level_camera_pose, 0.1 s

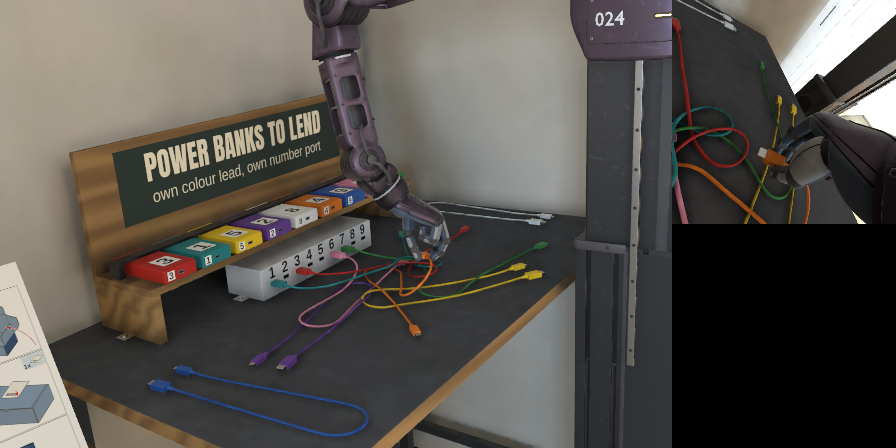R 120 422 1192, 0 100 0, 100 0 2, 11, tips 11 27 105, 21 50 106, 5 51 105, -9 35 47, -18 35 43. Base. Camera 1322, -2 29 96, 100 9 0
R530606548500600500600500502011t500500500i500500500m500500500r500500500l500500500 B500500500

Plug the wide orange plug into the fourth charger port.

R534606551500600500599500486000t503516495i498492497m500494497r500499501
